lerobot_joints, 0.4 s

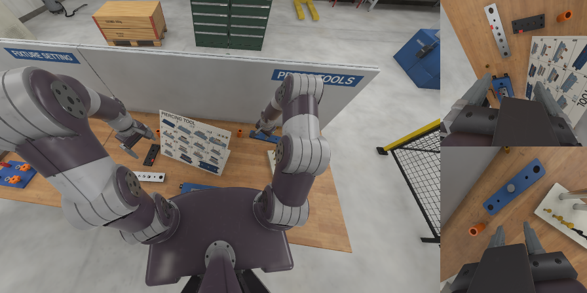R joints 12 35 27 94 -29 13 65, 481 -301 150, 18 -15 -97, -75 -67 -3, 42. L joints 20 9 10 120 0 39 35, 358 296 312, 1 0 -100, 82 -58 0, 94. Torso joints 853. Base. Camera 9 -5 863, 50 -4 -86, -9 -100 0
{"right_j1.pos": 11.8, "right_j2.pos": 34.6, "right_j3.pos": 27.3, "right_j4.pos": 94.4, "right_j5.pos": -29.4, "right_j6.pos": 13.2, "right_j7.pos": 64.9, "right_grip.pos": 45, "left_j1.pos": 19.9, "left_j2.pos": 9.5, "left_j3.pos": 10.1, "left_j4.pos": 120.3, "left_j5.pos": -0.1, "left_j6.pos": 39.5, "left_j7.pos": 35.0, "left_grip.pos": 100, "t1.pos": 853.5, "forward.pos": 0.0, "left.pos": 0.0, "turn_left.pos": 0.0}

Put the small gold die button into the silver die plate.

{"right_j1.pos": 22.4, "right_j2.pos": 60.4, "right_j3.pos": 6.4, "right_j4.pos": 84.3, "right_j5.pos": -3.3, "right_j6.pos": 8.9, "right_j7.pos": 10.2, "right_grip.pos": 45, "left_j1.pos": 19.8, "left_j2.pos": 9.5, "left_j3.pos": 10.1, "left_j4.pos": 120.3, "left_j5.pos": -0.2, "left_j6.pos": 39.5, "left_j7.pos": 35.1, "left_grip.pos": 100, "t1.pos": 853.4, "forward.pos": -0.1, "left.pos": 0.0, "turn_left.pos": 0.0}
